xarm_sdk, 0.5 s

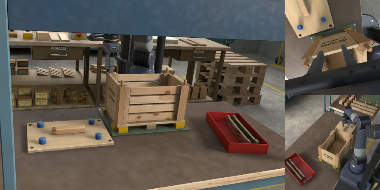R 355 -283 266, 0 1 -100, -100 -1 0, 46. Base. Camera 1649 -642 635, -87 36 -34, 35 93 10
arm.set_servo_cartesian([354.9, -282.8, 265.5, 179.9, 0.7, -89.6])
arm.set_gripper_position(357)
base.move(0.0, 0.0, 0.0)

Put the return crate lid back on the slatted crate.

arm.set_servo_cartesian([402.0, -371.3, 196.4, 180.1, 0.4, -89.6])
base.move(0.0, -0.1, 0.0)
